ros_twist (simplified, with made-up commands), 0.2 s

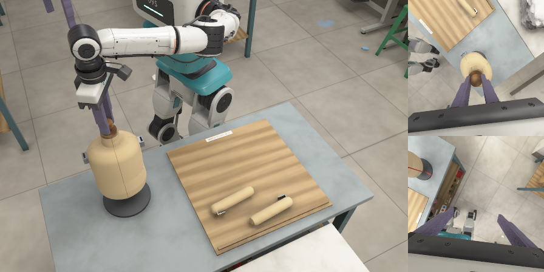R 411 -158 429, 0 0 -100, 0 -100 0, 128. L 563 292 359, 0 -1 -100, 78 62 -1, 30. Base. Camera 865 951 1078, -47 -46 -75, -70 71 0

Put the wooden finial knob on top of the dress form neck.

right_twist: {linear: {x: 0.000, y: 0.000, z: 0.000}, angular: {x: 0.00, y: 0.00, z: 0.00}}
right_gripper: {position: 0.128}
left_twist: {linear: {x: -0.002, y: 0.002, z: 0.002}, angular: {x: 0.00, y: 0.00, z: -2.05}}
left_gripper: {position: 0.000}
cmd_vel: {linear: {x: 0.000, y: 0.000}, angular: {z: 0.00}}
